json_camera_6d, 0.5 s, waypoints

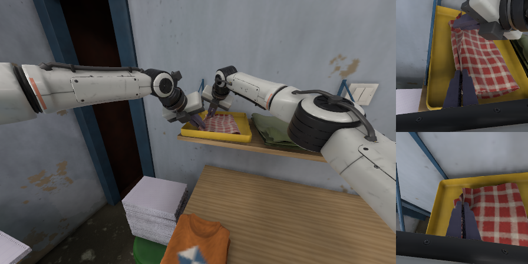R 64 -90 689, -13 38 92, 89 45 -6, 3. L 14 -25 535, 43 36 83, 90 -26 -36, 4. Base. Head -11 23. Camera 1411, 0 -92 -39
{"right": {"position": [0.064, -0.090, 0.689], "rotation": [0.430, -0.810, 0.398, 0.893, 0.445, -0.059], "gripper": 0.003}, "left": {"position": [0.014, -0.025, 0.535], "rotation": [-0.086, -0.897, 0.434, 0.897, -0.259, -0.357], "gripper": 0.004}, "base": [0.000, 0.000, 0.000], "head": [-0.199, 0.398]}

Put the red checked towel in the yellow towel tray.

{"right": {"position": [0.064, -0.090, 0.690], "rotation": [0.429, -0.811, 0.399, 0.894, 0.444, -0.059], "gripper": 0.010}, "left": {"position": [0.014, -0.023, 0.535], "rotation": [-0.083, -0.894, 0.441, 0.898, -0.259, -0.357], "gripper": 0.010}, "base": [0.000, 0.000, 0.000], "head": [-0.197, 0.398]}
